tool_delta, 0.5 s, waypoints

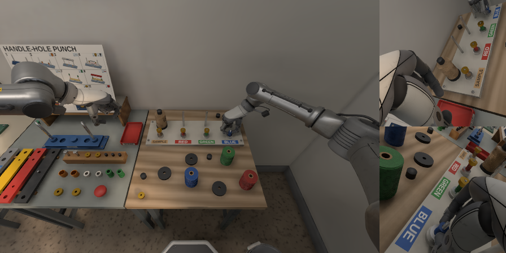R 197 609 500, 1 99 -14, -100 0 -8, 3, tips 17 37 122, 19 64 124, 7 48 70, -11 46 62. L -299 426 413, 0 100 0, -71 0 -71, 12, tips 16 -31 122, 18 -71 123, 7 -47 80, -11 -43 71. Base. Head 0 48. Camera 649, 0 75 67, 100 0 0

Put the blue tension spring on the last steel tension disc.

R501499500500500500502t500499500i500502500m500500500r500500500 L500500500500500500501t500500500i500500500m499500500r500500499 B500500500
